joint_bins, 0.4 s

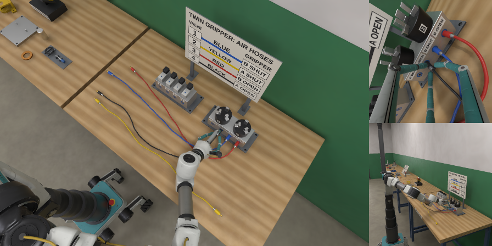R joints 76 63 -115 101 -5 -33 -78, 712 -331 931, 82 5 -57, -57 -4 -82, 22, tips 0 -16 199, 16 9 200, -15 8 200. Torso joints 434. Camera 319 -464 1998, 29 25 -92, 67 -74 1

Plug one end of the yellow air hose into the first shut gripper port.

136 138 125 162 144 85 128 58 128 121 128 134 131 128 122 132 128 128
